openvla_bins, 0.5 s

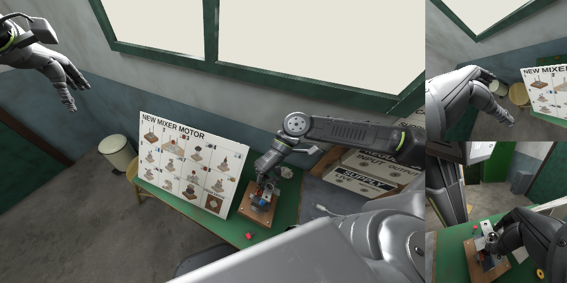R 174 141 447, 17 91 38, -97 23 -12, 19, tips 12 16 105, 13 57 105, 5 38 54, -9 36 48, -18 35 43. L -306 -105 323, 0 67 75, 31 71 -63, 81, tips 13 10 103, 18 -89 104, 3 -90 105, -11 -90 102, -24 -88 86. Base. Camera 1391, 0 -66 -75

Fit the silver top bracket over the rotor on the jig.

128 134 134 127 129 128 10 128 128 128 128 128 128 128 128 128 128 128 128 128 128 128 128 128 128 128 128 128 255 128 128 128 128 128 128 128 128 128 128 128 128 128 128 128 128 128 128
